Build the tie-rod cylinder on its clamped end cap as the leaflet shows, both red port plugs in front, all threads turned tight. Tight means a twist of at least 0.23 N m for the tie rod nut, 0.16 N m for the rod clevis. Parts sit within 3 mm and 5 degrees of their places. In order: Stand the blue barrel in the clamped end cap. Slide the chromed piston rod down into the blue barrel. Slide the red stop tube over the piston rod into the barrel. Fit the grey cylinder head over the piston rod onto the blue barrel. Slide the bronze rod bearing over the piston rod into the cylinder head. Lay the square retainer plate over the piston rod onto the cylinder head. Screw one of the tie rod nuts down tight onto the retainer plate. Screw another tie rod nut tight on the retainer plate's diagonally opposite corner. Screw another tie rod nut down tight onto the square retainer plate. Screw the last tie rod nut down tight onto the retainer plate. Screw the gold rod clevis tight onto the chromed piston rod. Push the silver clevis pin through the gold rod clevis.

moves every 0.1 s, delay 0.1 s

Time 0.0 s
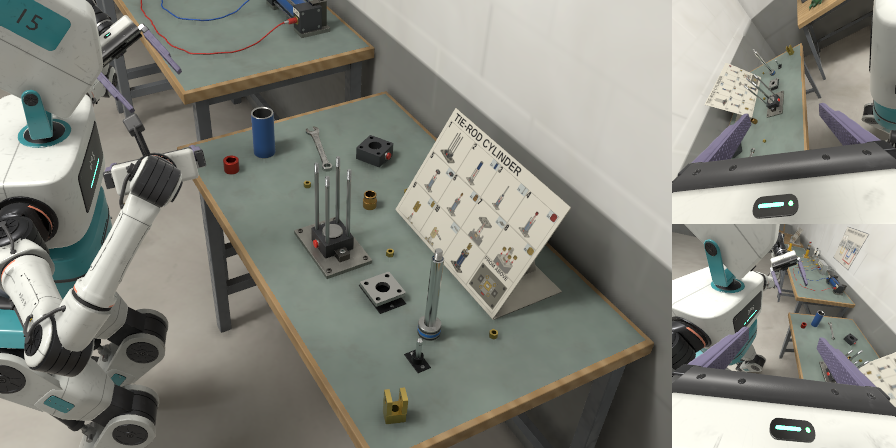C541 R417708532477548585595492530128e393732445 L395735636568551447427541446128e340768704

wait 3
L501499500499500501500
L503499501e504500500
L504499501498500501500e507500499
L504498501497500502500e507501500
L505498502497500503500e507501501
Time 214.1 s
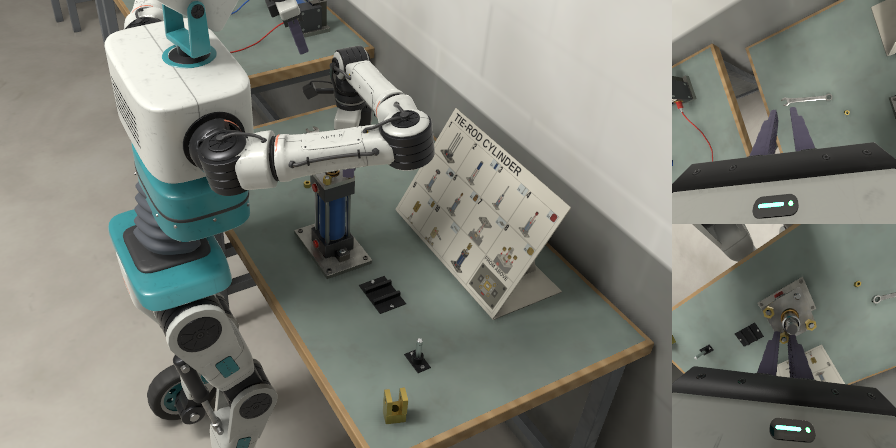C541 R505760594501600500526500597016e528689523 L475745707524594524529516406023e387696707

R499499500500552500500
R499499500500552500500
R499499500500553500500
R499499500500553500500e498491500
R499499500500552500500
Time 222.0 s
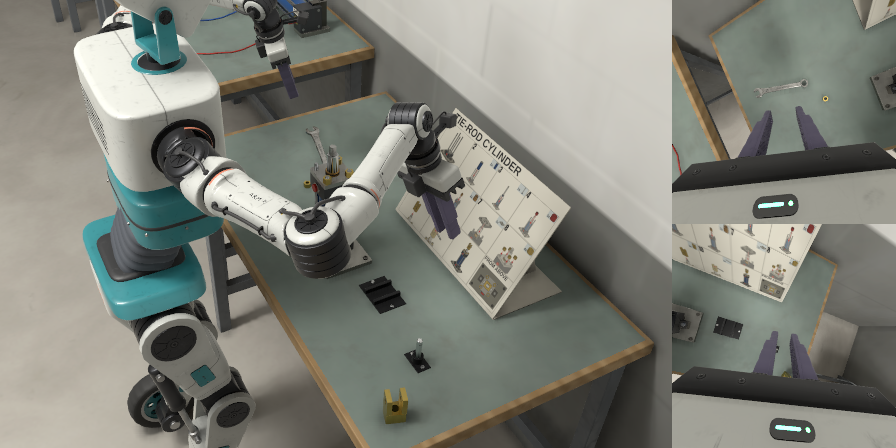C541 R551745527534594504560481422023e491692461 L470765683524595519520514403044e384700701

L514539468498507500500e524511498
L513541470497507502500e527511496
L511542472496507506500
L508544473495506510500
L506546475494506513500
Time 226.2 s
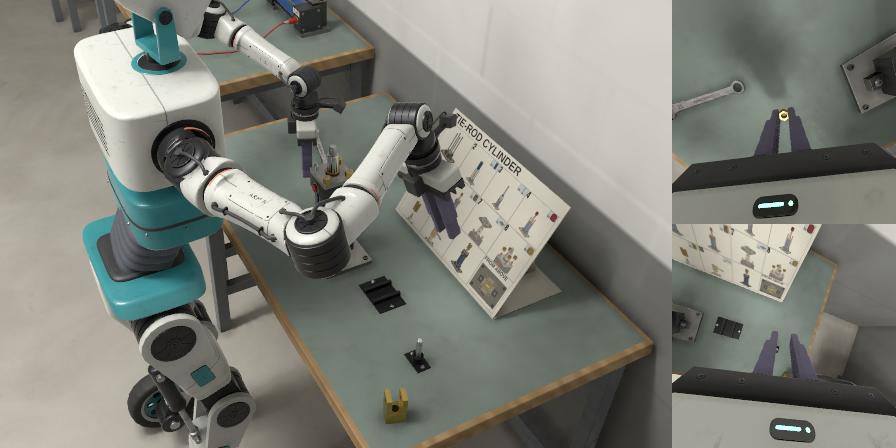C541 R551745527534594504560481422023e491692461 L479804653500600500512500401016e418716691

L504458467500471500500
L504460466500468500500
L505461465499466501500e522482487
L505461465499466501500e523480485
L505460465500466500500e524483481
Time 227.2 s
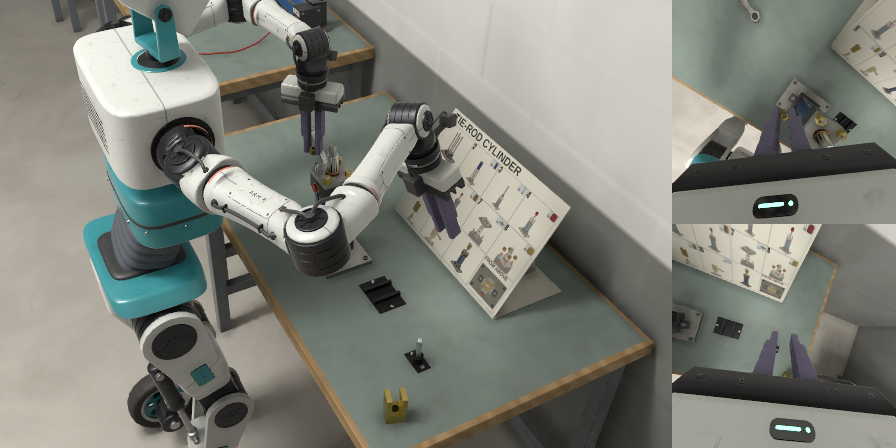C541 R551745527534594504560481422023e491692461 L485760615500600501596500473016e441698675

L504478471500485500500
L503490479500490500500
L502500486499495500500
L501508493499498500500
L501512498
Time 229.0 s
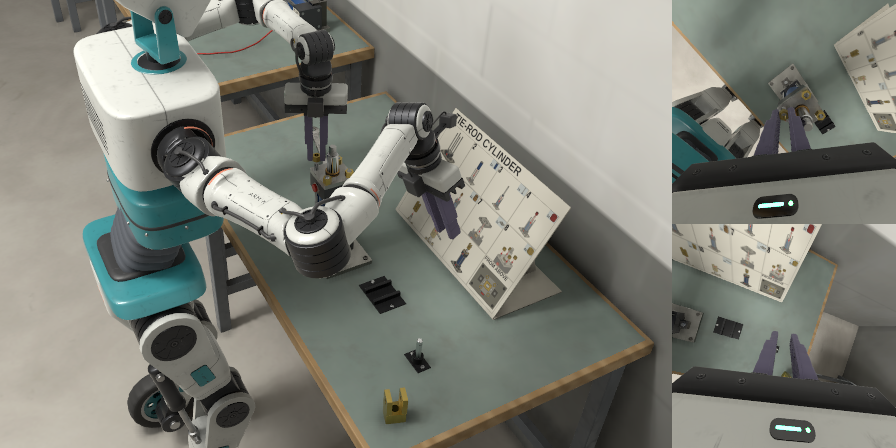C541 R551745527534594504560481422023e491692461 L487755600500600501600500499016e449694664

L499507500
L499507500
L500507500
L500506500
L500504500
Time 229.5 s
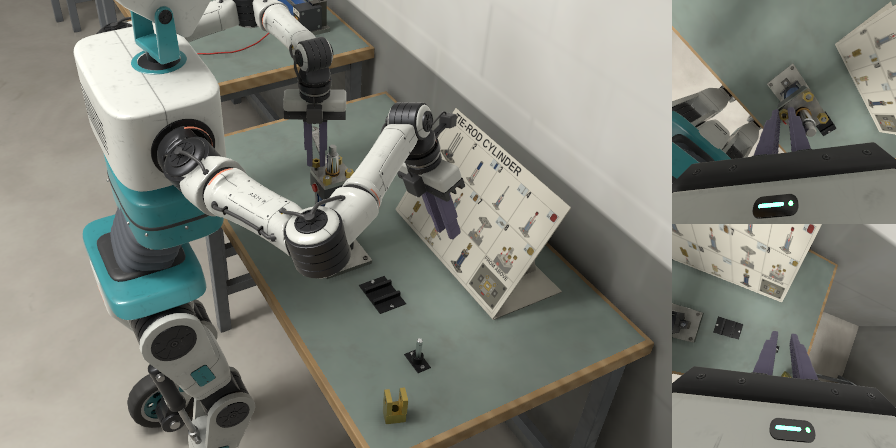C541 R551745527534594504560481422023e491692461 L487759600501600501600499499016e449696665

hold
hold
L500502500500524500500
L500502500500549501500
L500502500500557501500
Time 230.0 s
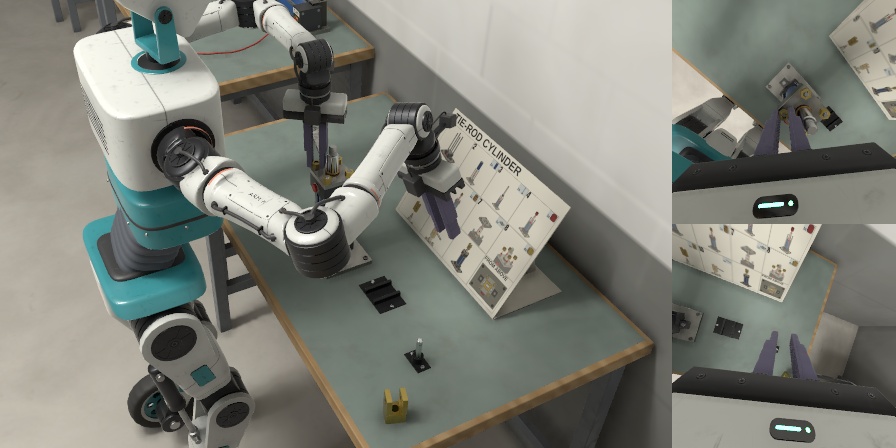C541 R551745527534594504560481422023e491692461 L487760600501600500597500475016e449697665

L500502500500558500500
L500502500500558500500
L500502500501558500500
L500502500501558500500
L500502500501559500500
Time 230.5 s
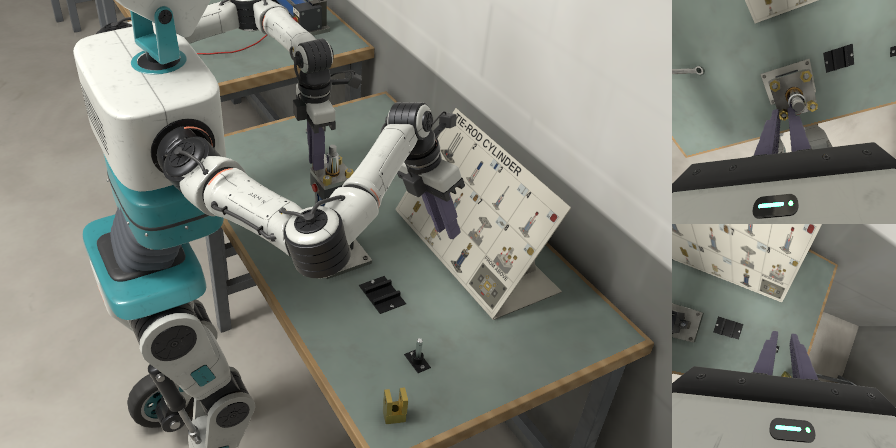C541 R551745527534594504560481422023e491692461 L487760600501600500523500403016e449698665

L500502500501559500500
L500502500501558501500
L500502500501558501500
L500502500500558500500
L500502500500558500500
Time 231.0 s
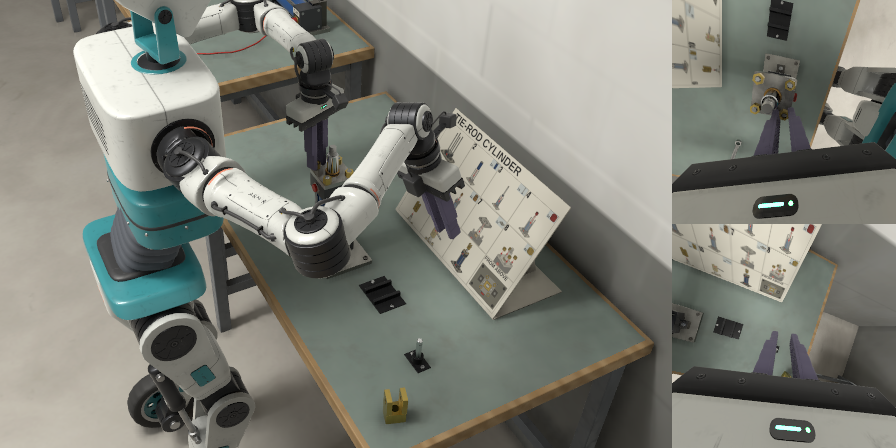C541 R551745527534594504560481422023e491692461 L487760600500600500424500435016e449699665

L500502500501559500500
L500502500501559500500
L499502500501558500500
L499502500501558500500
L499502500501558500500
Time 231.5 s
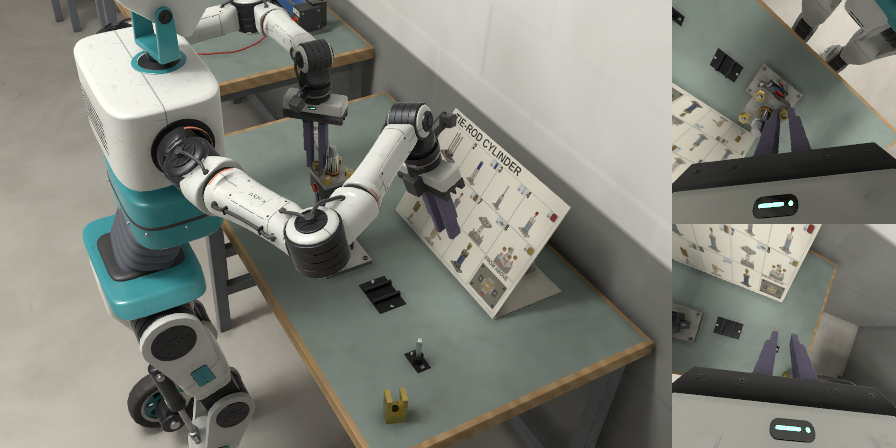C541 R551745527534594504560481422023e491692461 L487760600501600500407500537016e449700665

L499502500501559500500
L499502500501559500500
L499502500501558500500
L500502500501558501500
L500502500501559501500
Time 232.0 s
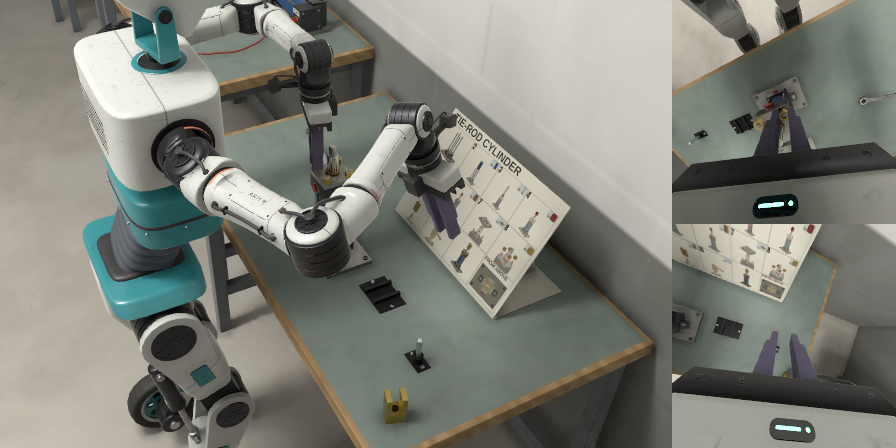C541 R551745527534594504560481422023e491692461 L487760600501600500490500600016e449700665

L500502500501555500510
L500501500501534500507
hold
L500501500500502500500
hold
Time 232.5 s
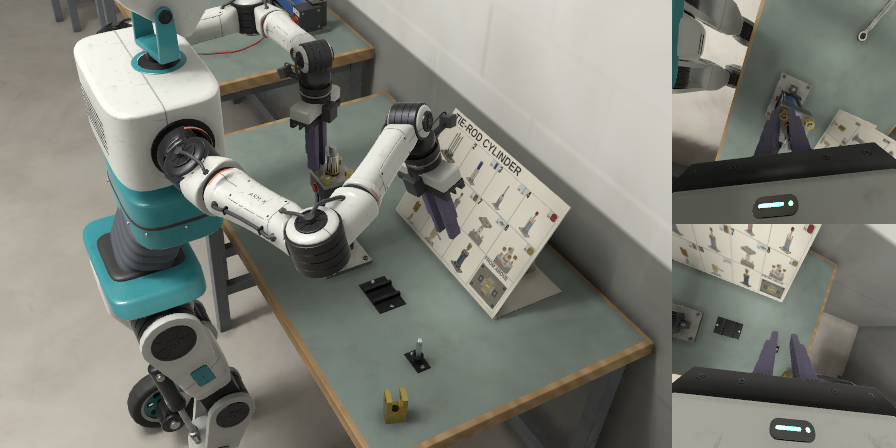C541 R551745527534594504560481422023e491692461 L487760600500600500551500586024e449701665

hold
L500500500
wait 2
L500500500500476500500
L500500500500452500500
L500500500500443500500
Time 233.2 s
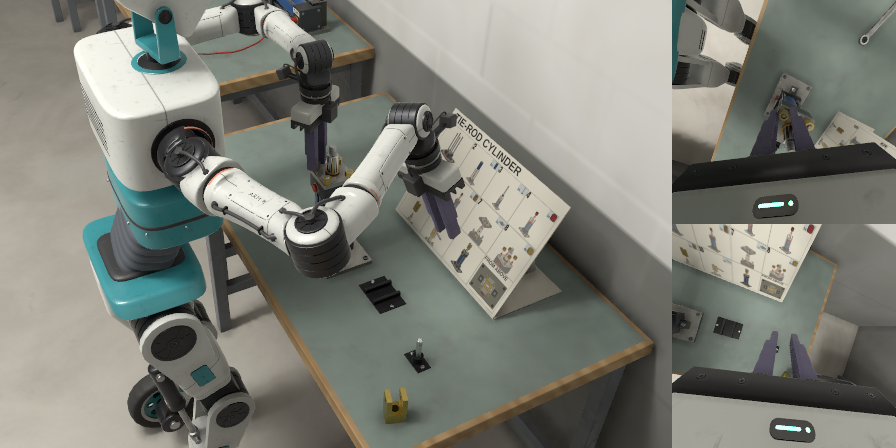C541 R551745527534594504560481422023e491692461 L487760600500600500538500592023e449701665

L500500500500442500500
L500500500500442500500
L500500500500443500500
L500500500500443500500
L500500500499442500500
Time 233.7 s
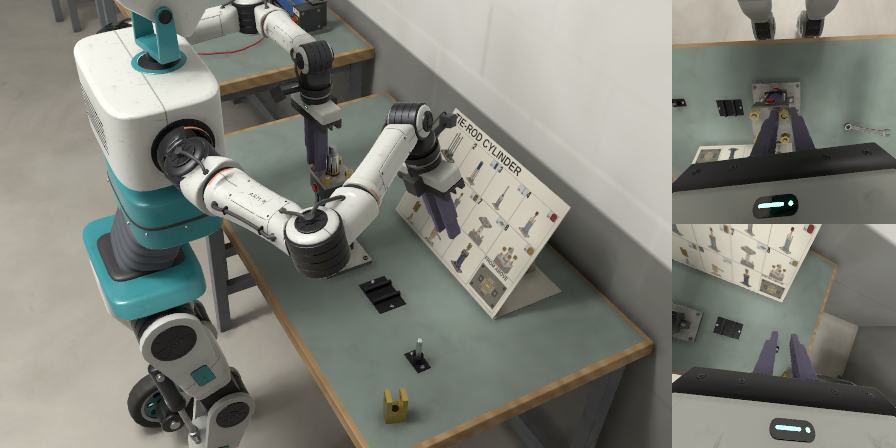C541 R551745527534594504560481422023e491692461 L487760600500600501436499577023e449700664

L501500501499442499500
L500500500500443500500
L499500500500443500500
L500500500500442500500
L501500501500442500500
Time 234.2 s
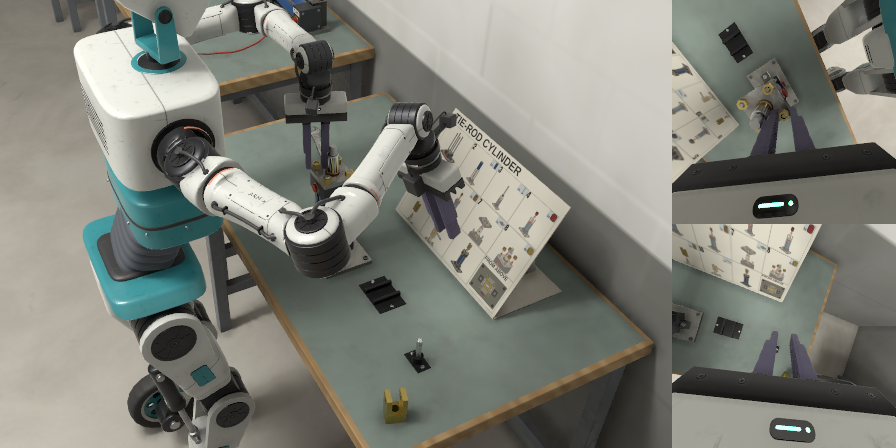C541 R551745527534594504560481422023e491692461 L487760600500600501402500479023e449700665

L500500500500442500500
L500500499500442499500
L500500499500443499500
L500500500499443500500
L500500500499443500500
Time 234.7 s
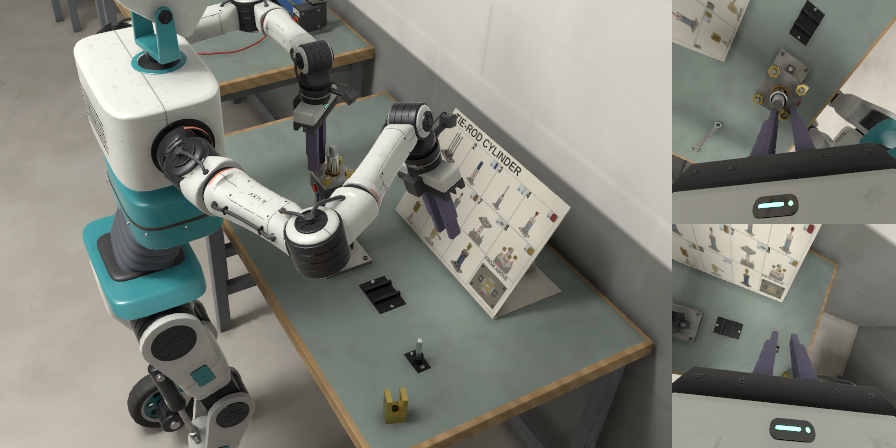C541 R551745527534594504560481422023e491692461 L487760600500600501474501404023e449699664

L500500500500442500500
L500500500500442500500
L500500500500443500500
L500500501500443500500
L500500501500442500500
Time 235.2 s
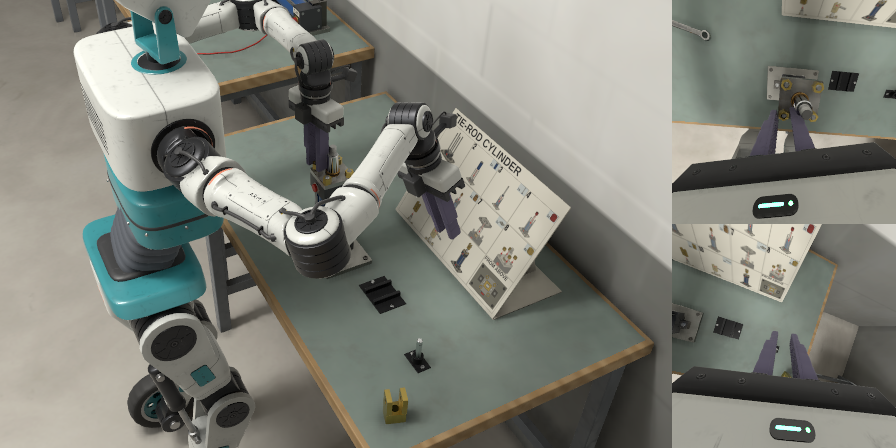C541 R551745527534594504560481422023e491692461 L487760600500600500573500432023e449698665

L500500500500446500477
L500500500500467500500
L500500500500488500500
hold
hold
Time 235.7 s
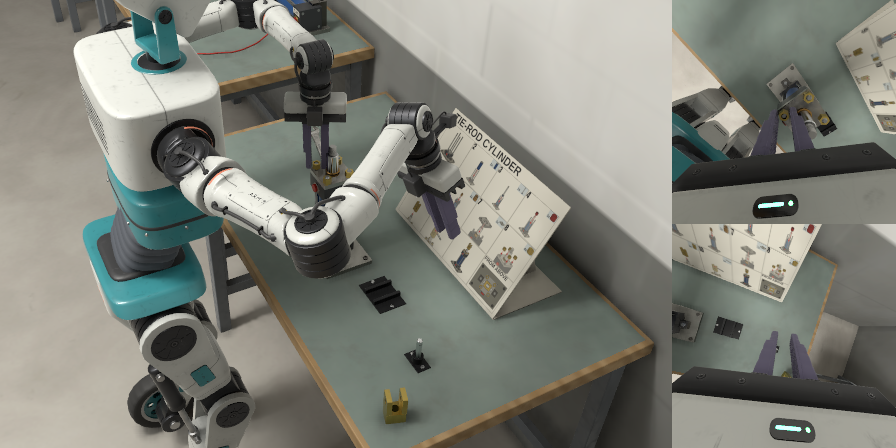C541 R551745527534594504560481422023e491692461 L487760600500600500600500499016e449697665

hold
L500500500500504500500
L500500500500525500500
L500500500500546500500
L500500500500555500500
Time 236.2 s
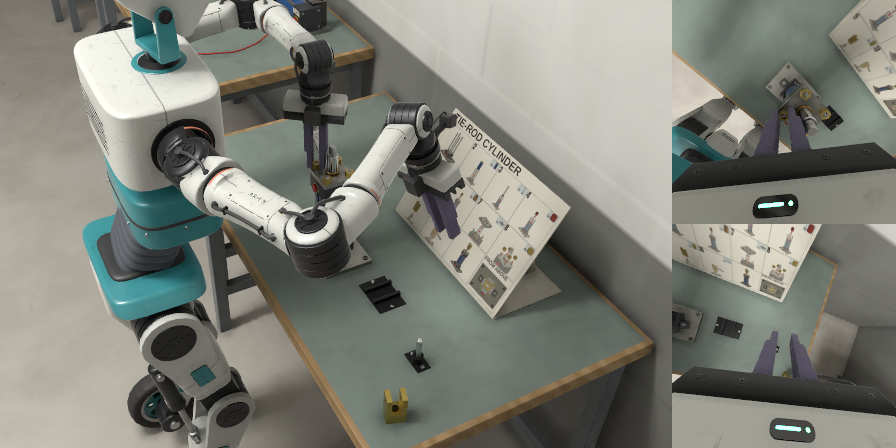C541 R551745527534594504560481422023e491692461 L487760600500600500596500474016e449697665

L500500500500557500500
L500500500501558500500
L499500500501558500500
L499500500500558500500
L499500500501558500500
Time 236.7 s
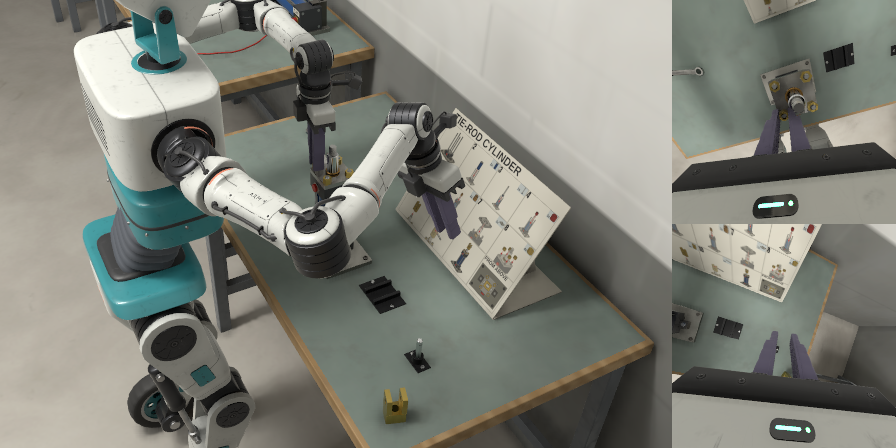C541 R552745527534594504560481422023e491692461 L487760600501600500522500402016e449698665

L499500500501557500500
L499500500501557501500
L499500500501558501500
L499500500501558500500
L499500501501558500500
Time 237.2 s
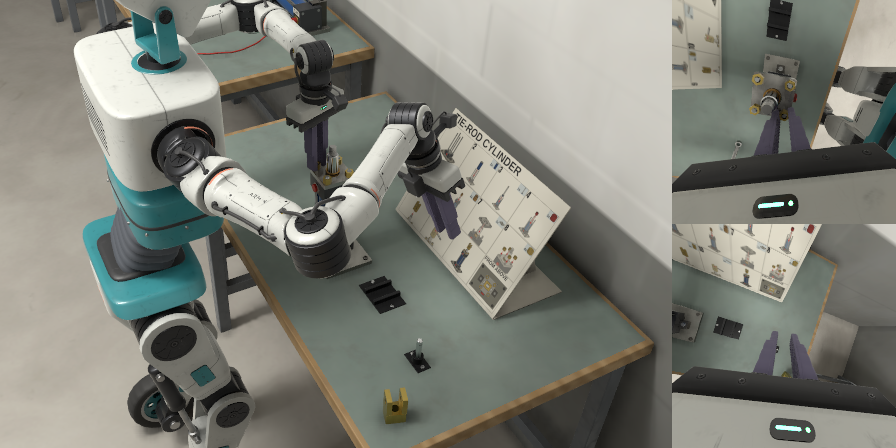C541 R552745527534594504560481422023e491692461 L487760600501600500424500436016e449699665

L500500501501557500500
L500500501501557500500
L500500501501558500500
L500500501501558500500
L500500501501557500500
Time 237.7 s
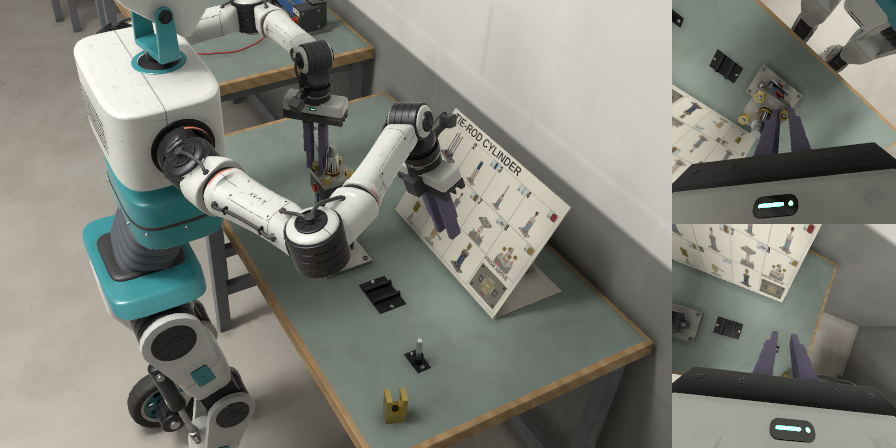C541 R551745527534594504560481422023e491692461 L487761600500600500408500538016e449700665

L500500501501557500500
L500499501501558500500
L500499500501558500500
L500499500501557500500
L500499500501557499500
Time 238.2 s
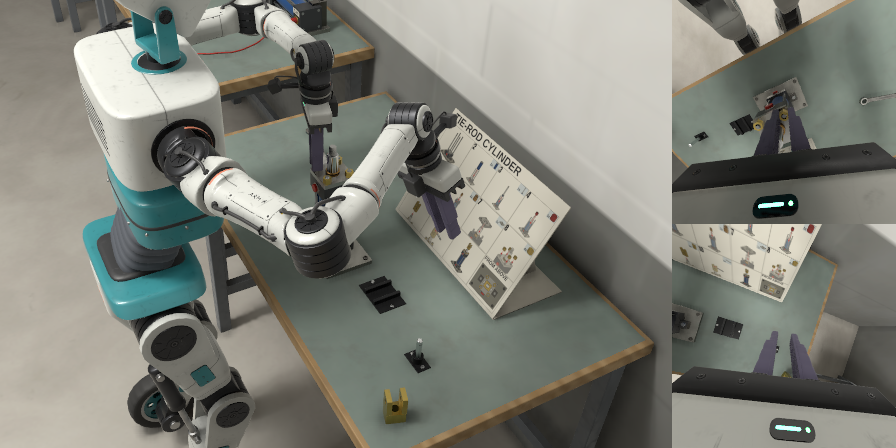C541 R552745527534594504560481422023e491692461 L487761600500600500491500600016e449701665

L500499500501554499510
L500499500501534500507
L500499500500512500500
hold
hold
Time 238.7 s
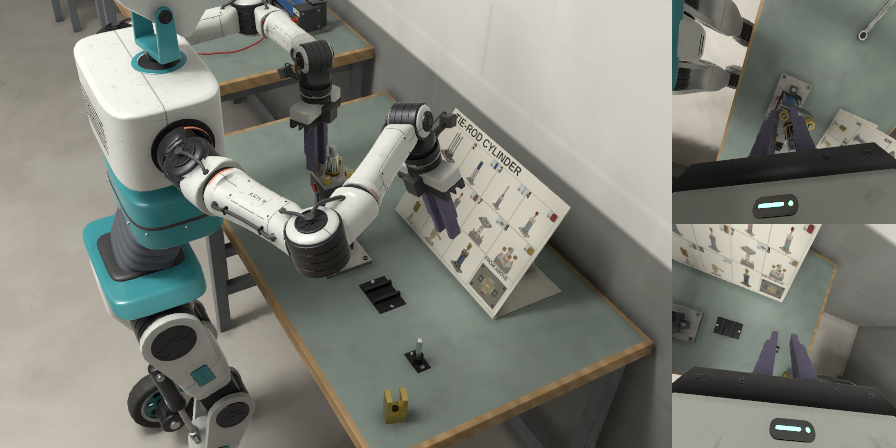C541 R551745527534594504560481422023e491692461 L487760600500600500551500586023e449701665

hold
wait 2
L500500500500476500500
L500500500500451500500
L500500500500443500500
L500500500500443500500
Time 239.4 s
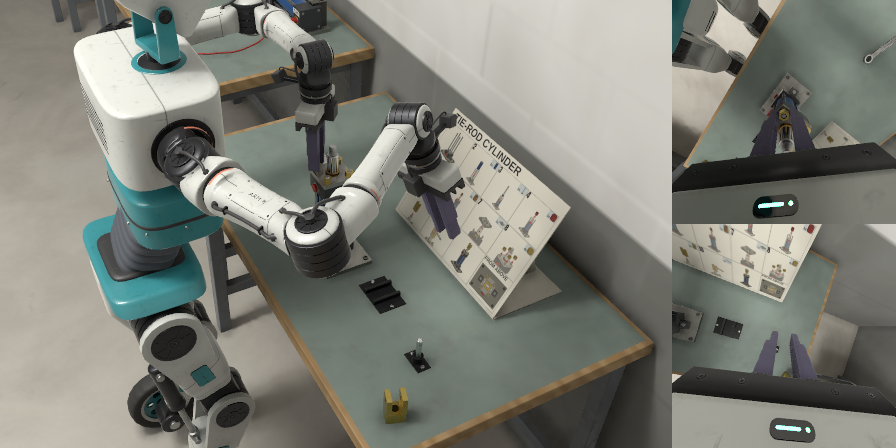C541 R551745527534594504560481422023e491692461 L487760600500600500518500598023e449701665

L500500500500442500500
L500500500500442500500
L500500500500443500500
L500500500500443500500
L501500500500442499500
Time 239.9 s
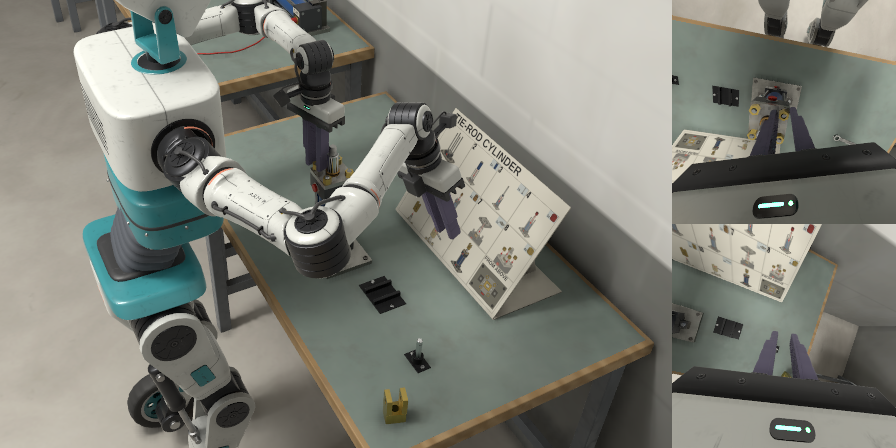C541 R551745527534594504560481422023e491692461 L487760600500600501421500561023e449700664

L500500500499442499500
L499500500499442500500
L500500500500443500500
L501500500500443500500
L500500500500442500500
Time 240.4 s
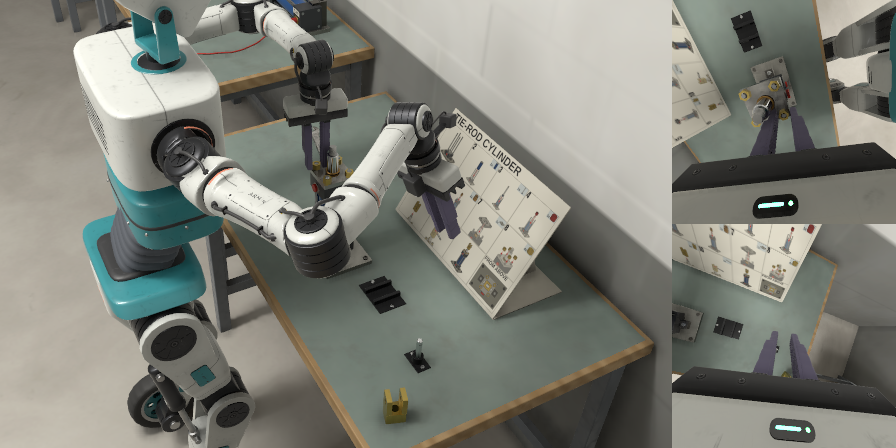C541 R551745527534594504560481422023e491692461 L487760600500600501409500458023e449699664

L500500500500442500500
L500500500500443499500
L500500500500443499500
L500500500499442500500
L500500500499442500500
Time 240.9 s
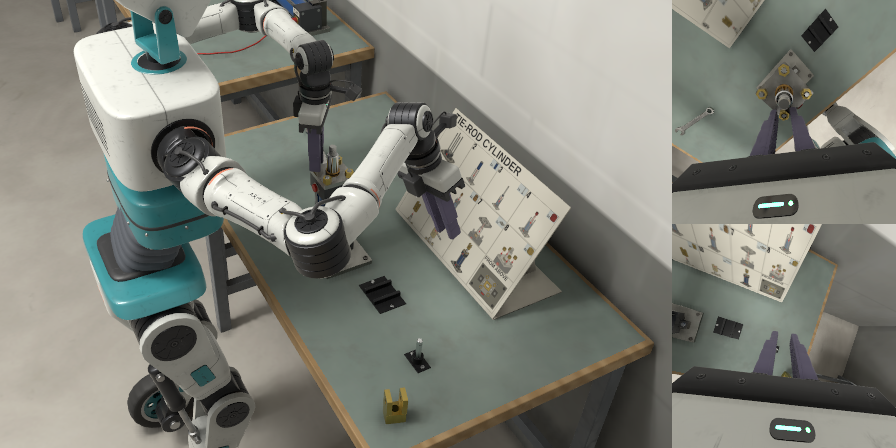C541 R551745527534594504560481422023e491692461 L487760600500600501495501400023e449698665

L500500500500442500500
L500500500500443500500
L500500500500443500500
L500500501500442500500
L500500501500446500477
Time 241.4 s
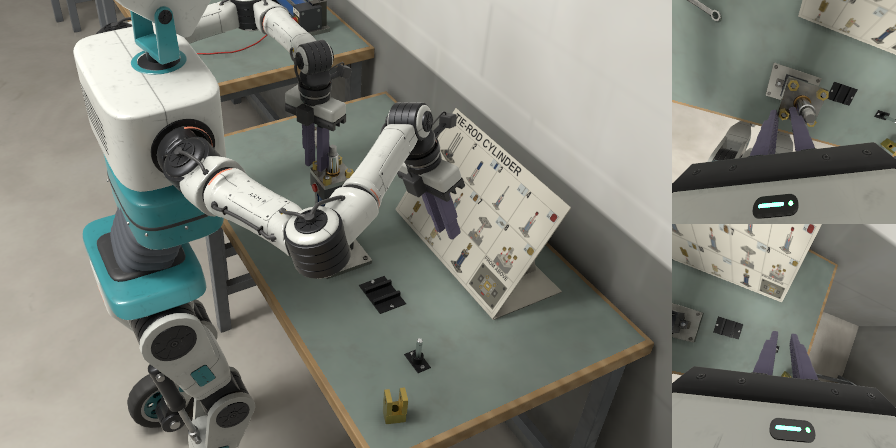C541 R551745527534594504560481422023e491692461 L487760600500600500586500449023e449698665

L500500500500467500500
L500500499500488500500
hold
hold
hold
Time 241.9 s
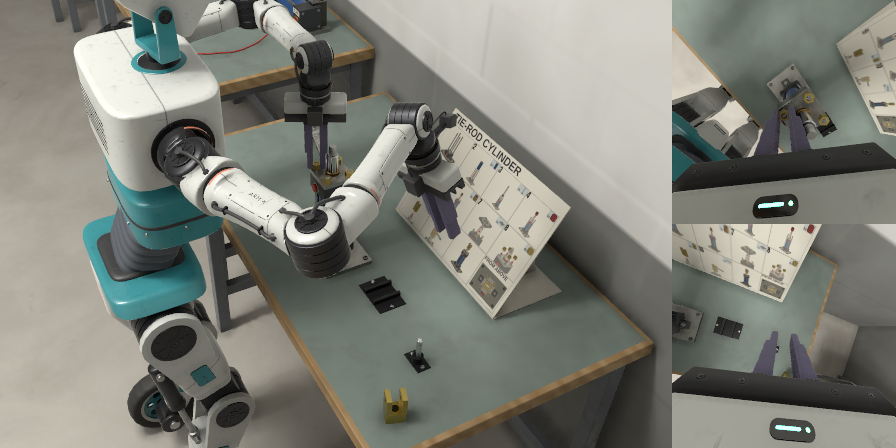C541 R551745527534594504560481422023e491692461 L487760600500600500600500500016e449697665

L500500500500505500500
L500500500500525500500
L500500500500546500500
L500500500500555500500
L500500500500557500500
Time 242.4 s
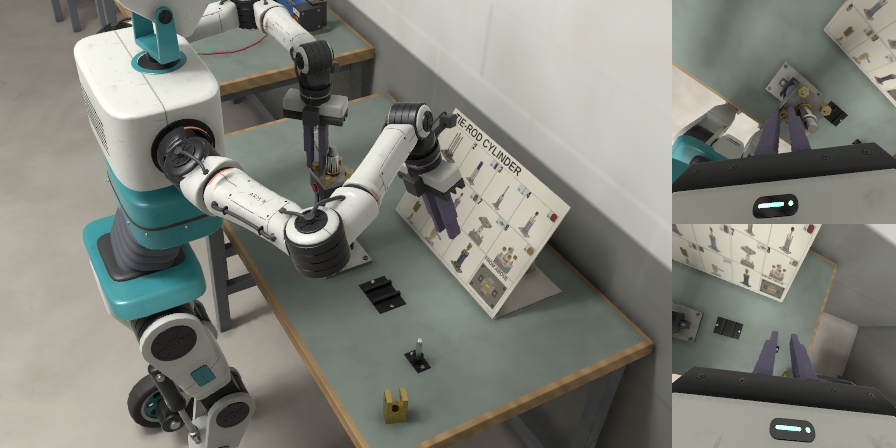C541 R551745527534594504560481422023e491692461 L487760600500600500593500464016e449697665

L500500500500558500500
L500500500501558500500
L500500500501557500500
L500500500500557500500
L500500500500558500500
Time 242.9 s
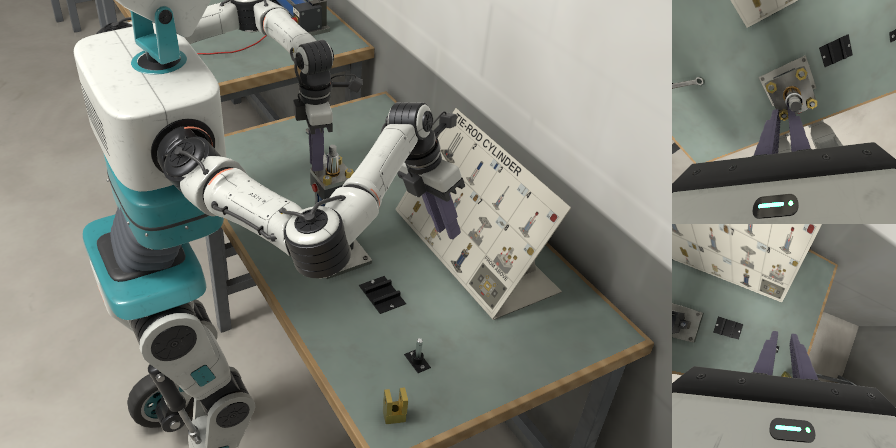C541 R551745527534594504560481422023e491692461 L487761600500600500511500401016e449699665

L500500500501558500500
L500500500501557500500
L500500500501557500500
L500500500501558500500
L500499500501558500500
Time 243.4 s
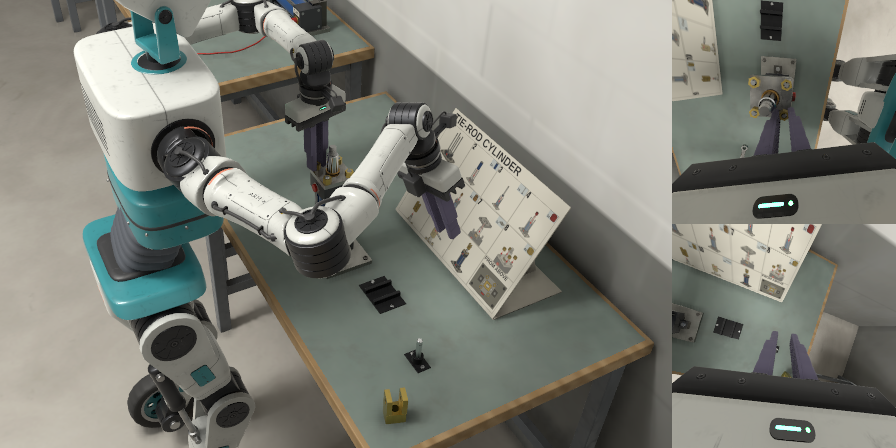C541 R551745527534594504560481422023e491692461 L487761600500600500417500444016e449700665

L500499500501558500500
L500499500501558500500
L500499500501557500500
L500499500501557500500
L500499500501558500500
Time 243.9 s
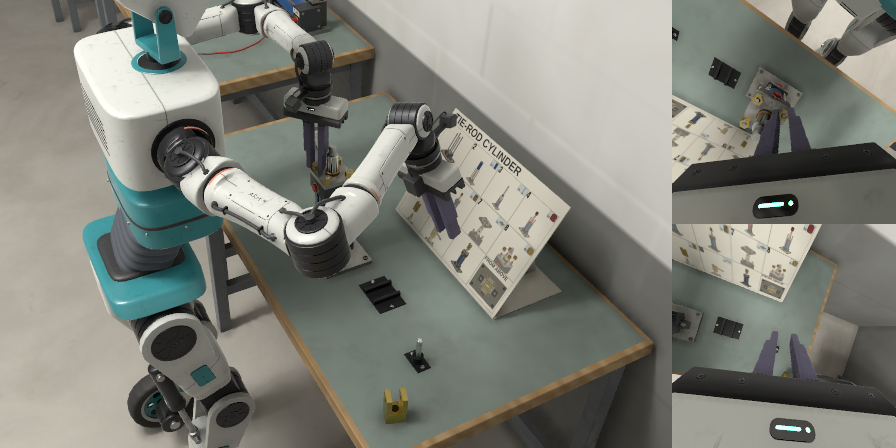C541 R551745527534594504560481422023e491692461 L487761600500600500412500548016e449700665

L500499500500558500500
L500499500500557500500
L500499500501557500500
L500499500501558500500
L500499500500554500510
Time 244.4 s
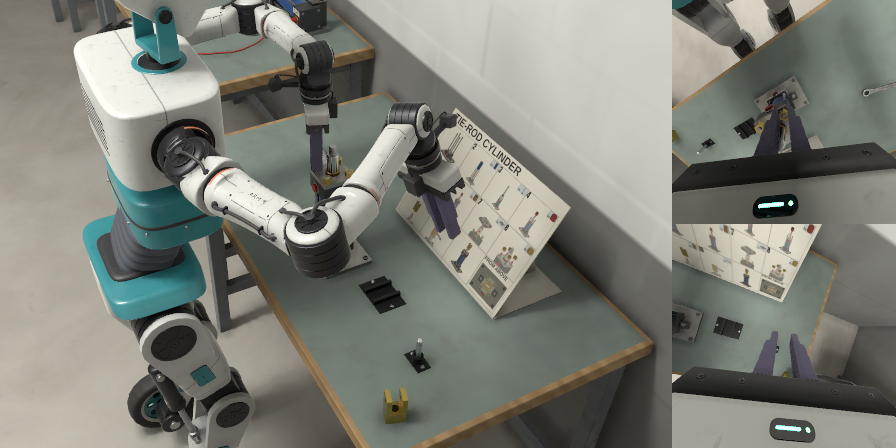C541 R552745527534594504560481422023e491692461 L487761600500600500502500600016e449701665

L500499500500533500507
L500499500500512500500
hold
hold
hold
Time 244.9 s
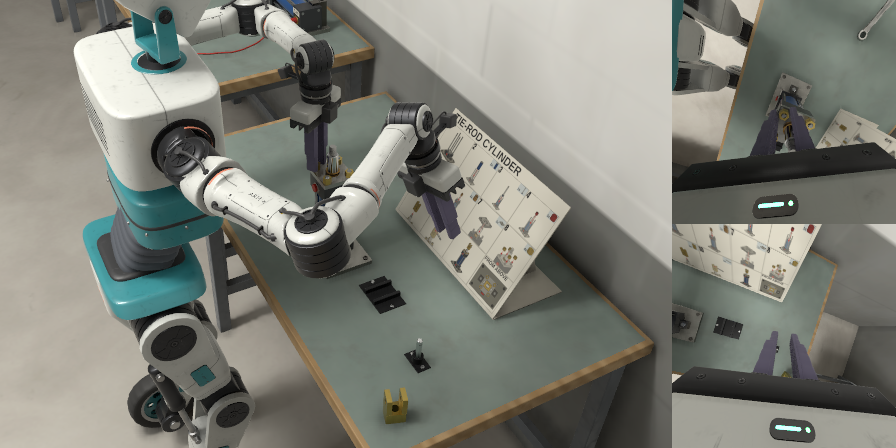C541 R551745527534594504560481422023e491692461 L487760600500600500552500586023e449701665

hold
hold
L500500500500475500500
L500500500500451499500
L500500500500443500500
L500500500500443500500
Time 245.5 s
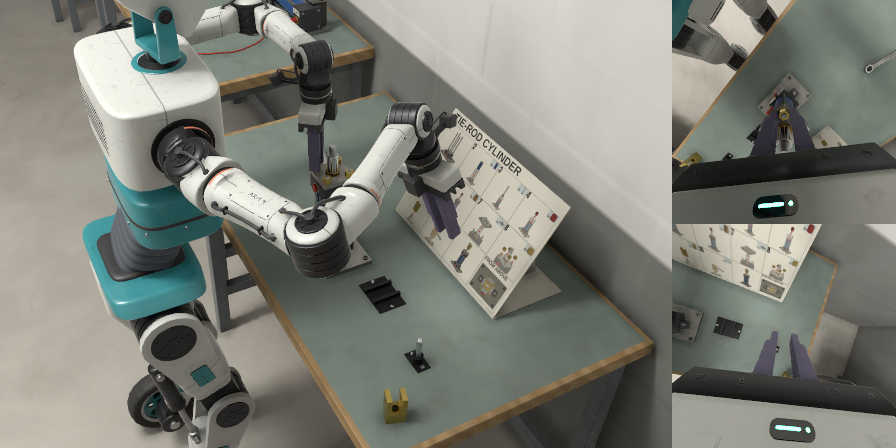C541 R551745527534594504560481422023e491692461 L487760600501600500507500600023e449701665

L500500500500443500500
L500500500500442500500
L500500500500442500500
L500500500500443500500
L501500501499442499500
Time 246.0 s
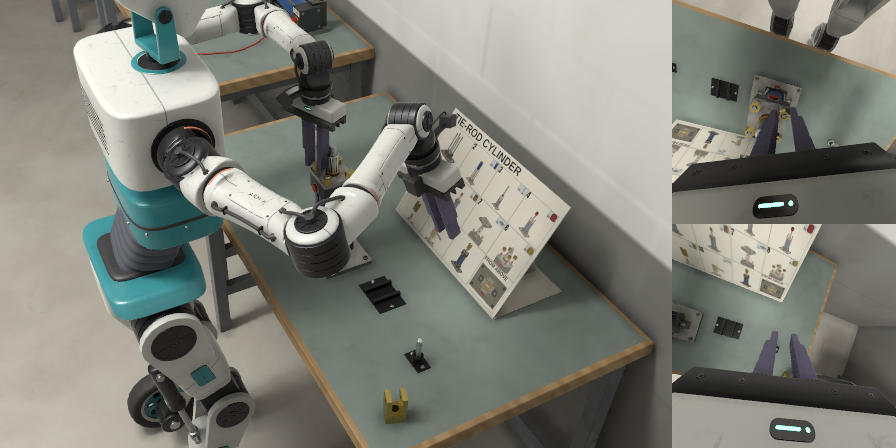C541 R551745527534594504560481422023e491692461 L487760600500600501415500552023e449700664

L500500500499442499500
L499500500500443500500
L500500500500443500500
L501500500500442500500
L500500500499442500500
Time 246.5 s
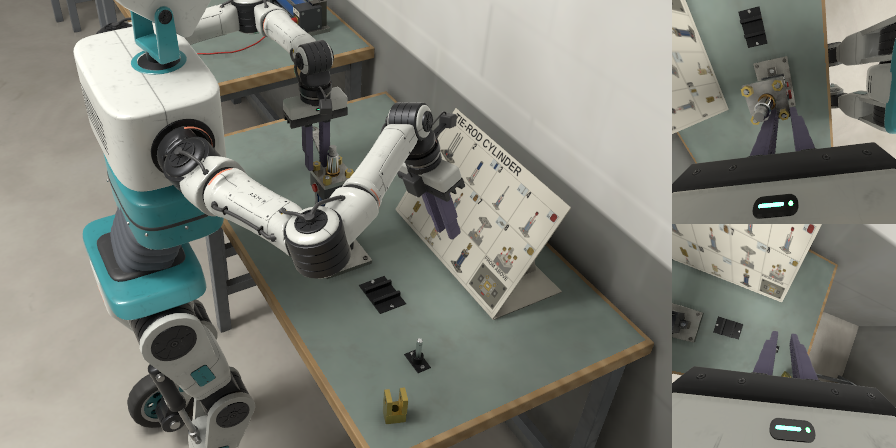C541 R551745527534594504560481422023e491692461 L487760600500600501414501449023e449700664

L499500500499443500500
L500500500500443500500
L500500500500442500500
L500500500500442500500
L500500500500442499500
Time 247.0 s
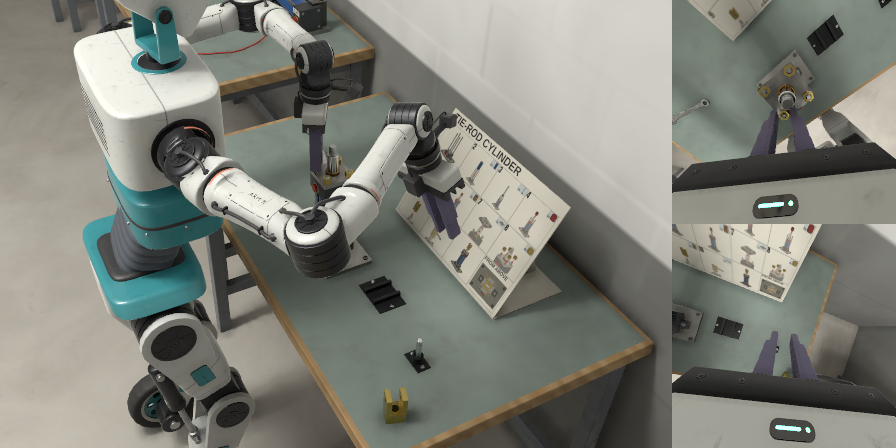C541 R551745527534594504560481422023e491692461 L487760600500600500506500400023e449699665

L500500500500443499500
L500500500500443500500
L500500500500442500500
L500500500500442500500
L500500500500447500477
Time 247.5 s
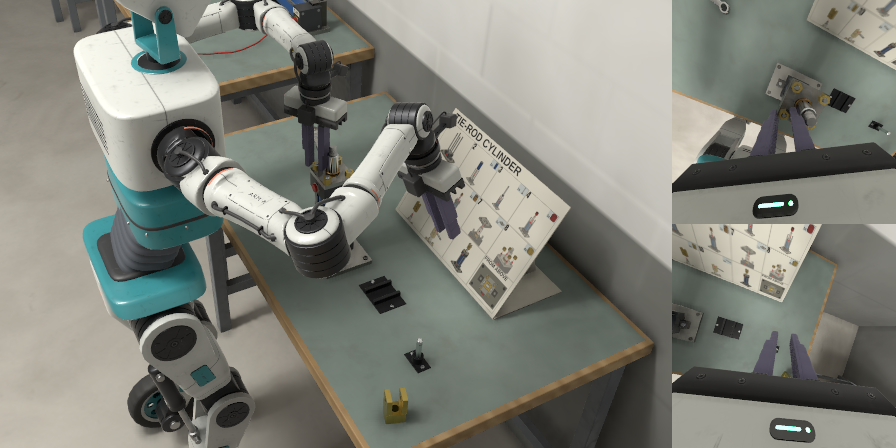C541 R551745527534594504560481422023e491692461 L487760600501600501591500459023e449698665

L500500500500467500500
L500500500500488500500
hold
hold
hold
L500500500500504500500
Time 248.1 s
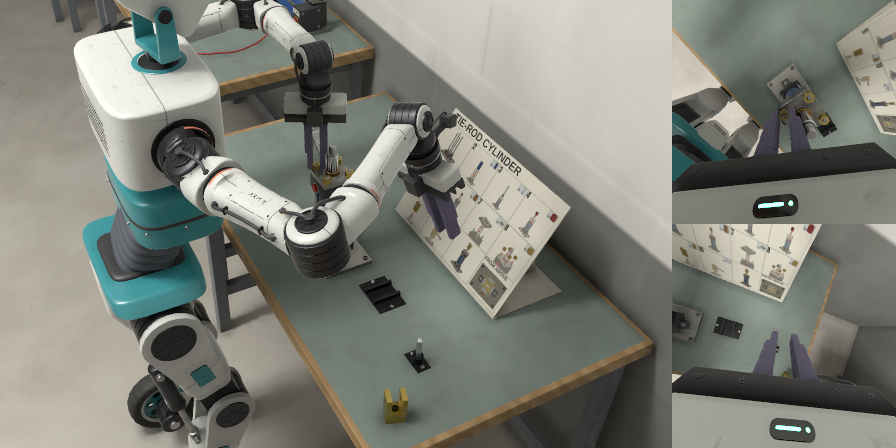C541 R551745527534594504560481422023e491692461 L487760600500600501600500499016e449697665

L500500500500524500500
L500500500500546500500
L500500500500556500500
L500500500500557500500
L500500500500558500500
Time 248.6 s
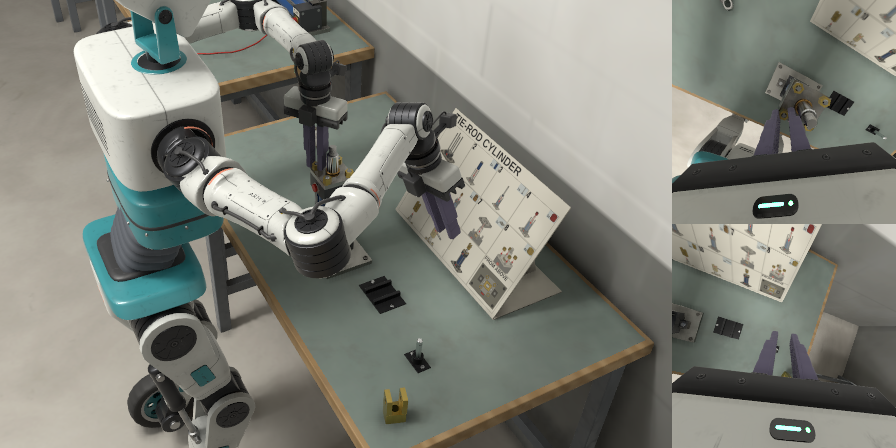C541 R551745527534594504560481422023e491692461 L487761600500600500583500445016e449698665

L500500500500558500500
L500500500501557500500
L500499500501557500500
L500499500501558500500
L500499500501558500500
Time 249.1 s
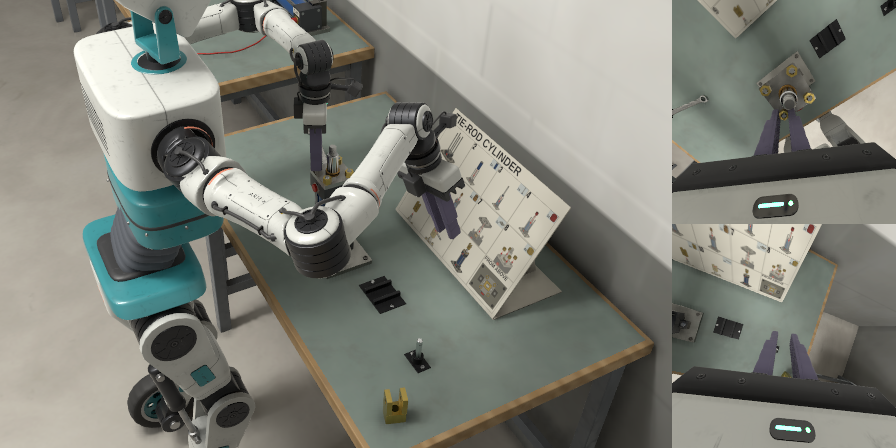C541 R551745527534594504560481422023e491692461 L487761600501600500490500401016e449699665

L500499500501558500500
L500499500501558500500
L500499500501557500500
L500499500501557500500
L500499500501558500500
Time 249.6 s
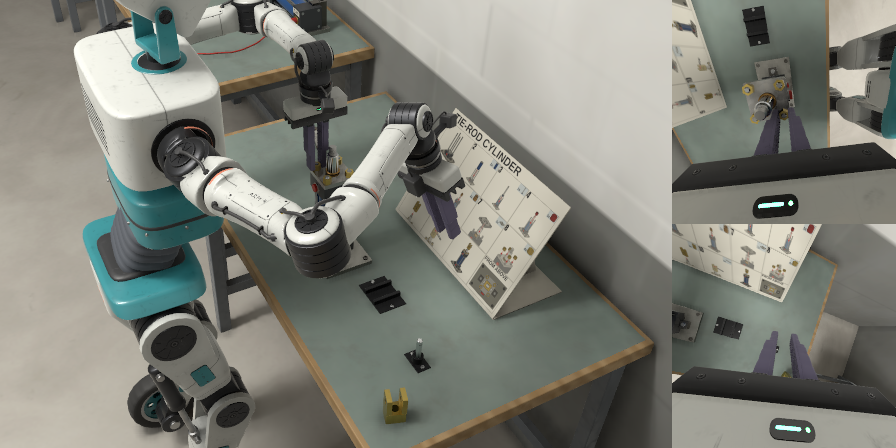C541 R552745527534594504560481422023e491692461 L487761600500600500407500463016e449700665

L500499500501558500500
L500499500501557500500
L500499500501557500500
L500499500501558500500
L500499500501558500500
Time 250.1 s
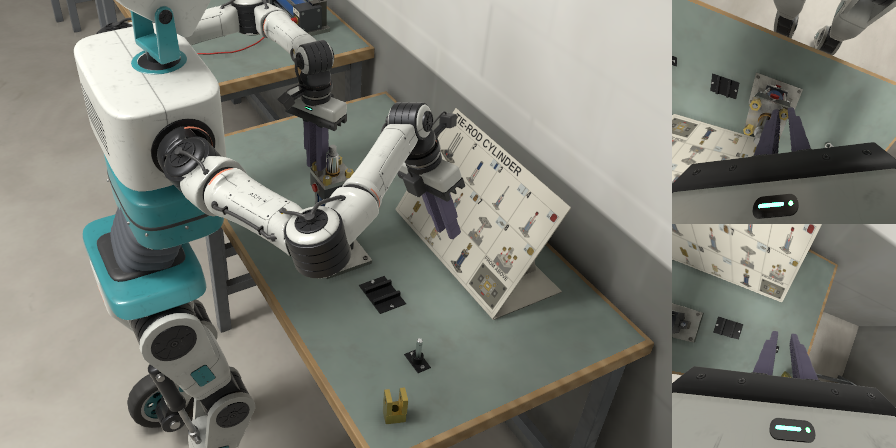C541 R552745527534594504560481422023e491692461 L487761600500600500424500565016e449701665

L500499500501558500500
L500499500501557500500
L500499500501557500500
L500499500501554500510
L500499500501534500507
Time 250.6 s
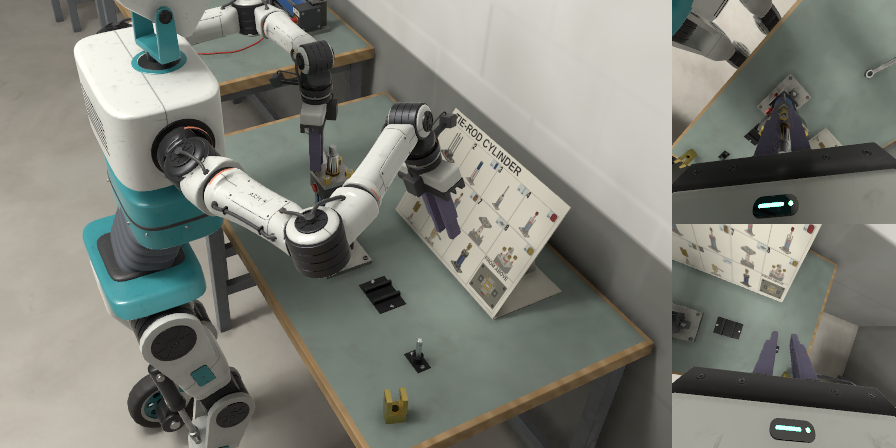C541 R552745527534594504560481422023e491692461 L487761600500600500523500597016e449701665

hold
hold
L500499500500500500500
hold
hold
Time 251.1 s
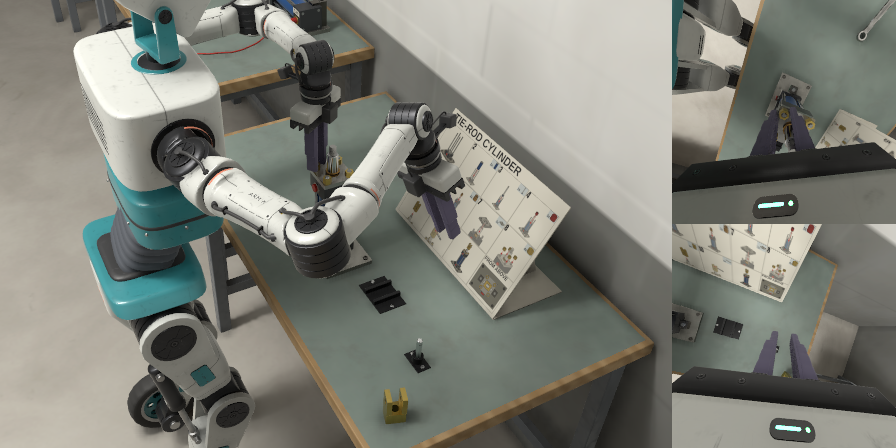C541 R551745527534594504560481422023e491692461 L487760600500600500551500586023e449701664

hold
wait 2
L500500500500476500500
L500500500500451500500
L500500500500443499500
L500500500500443500500
